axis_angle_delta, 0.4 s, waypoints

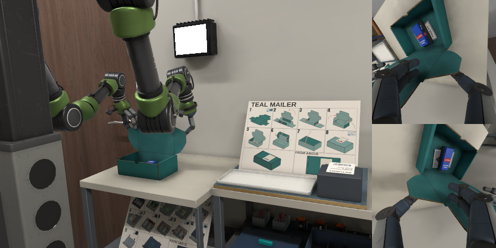R 600 -7 177, 5 49 -87, -42 80 42, 55, tips 0 -37 145, 12 36 147, -12 36 146. L 601 221 177, 5 -48 -87, 42 80 -42, 57, tips 0 37 145, 12 -37 147, -12 -37 147. Base. Camera -515 -710 418, 85 50 -16, 50 -87 -6

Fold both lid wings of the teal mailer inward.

right position: -1.6 0.3 -0.3; rotation: -0.16 0.06 -0.99 18.4; gripper: 2.9; thumb: 0.0 1.8 -0.4; index: 0.0 -1.4 -0.3; middle: 0.0 -1.4 -0.3
left position: -1.7 -0.4 -0.3; rotation: 0.14 0.04 0.99 18.0; gripper: 2.7; thumb: 0.0 -2.0 -0.4; index: 0.0 1.6 -0.2; middle: 0.0 1.6 -0.2
base: 0.0 0.0 0.0
